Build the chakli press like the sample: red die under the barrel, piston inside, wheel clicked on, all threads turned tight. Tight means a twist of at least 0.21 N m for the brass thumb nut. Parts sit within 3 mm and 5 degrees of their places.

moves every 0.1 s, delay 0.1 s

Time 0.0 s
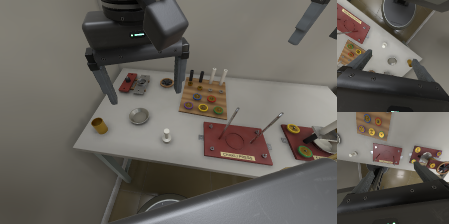C551 R584534329500600500597500523110e607470269 L489545295500600500403500477110e427475275

hold
B500500498
B499500493
B499500486
B498500479
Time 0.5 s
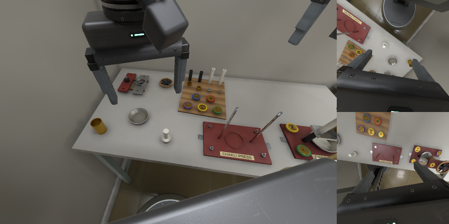C551 R584534329500600500597500523110e607470269 L489545295500600500403500477110e427475275

R501500499 B497500473
R501500499 B496500466
B496500460
B496500455
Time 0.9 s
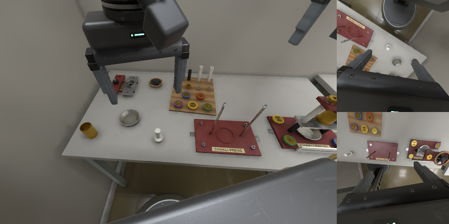C551 R584534329500600500597500523110e606470270 L489545295500600500403500477110e427475274

B495500449
R501500500 L501500500 B495500443
B494500438
B493500434
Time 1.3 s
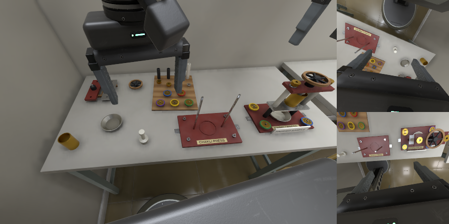C551 R585534329500600500597500523110e607471269 L489545295500600500403500477110e428475275

B493500430
R500499498 B493501426
B492501423
B492501421
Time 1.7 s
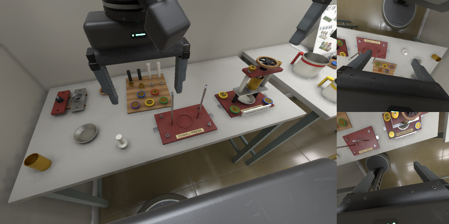C551 R585534328500600500597500523110e605471272 L489545295500600500403500477110e426475273

B492501418
B492501416
B492501417
B492501416
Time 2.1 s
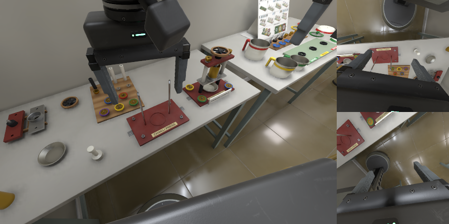C551 R585534328500600500597500523110e605471272 L489545295500600500403500477110e426475273

B491501415
B491501415
B492501418
B493501420
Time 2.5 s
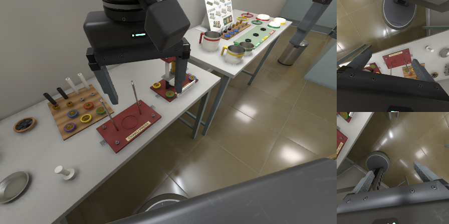C551 R585534328500600500597500523110e605471272 L489545295500600500403500477110e426475273

B492501421
B492501424
B493501427
B494501431
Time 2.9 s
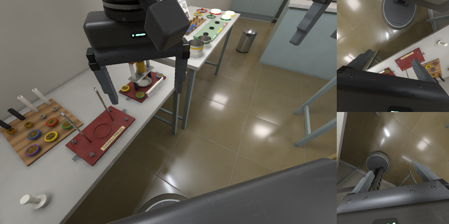C551 R585534328500600500597500523110e605471272 L489545295500600500403500477110e426475273

B494501436
R498500501 B494501440
B495501446
B495501451
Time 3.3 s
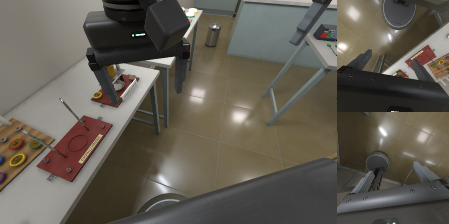C551 R585534328500600500597500523110e607471268 L489545295500600500403500477110e428475275

B496501456
L499500500 B497501462
B497501469
R498500501 B497501475
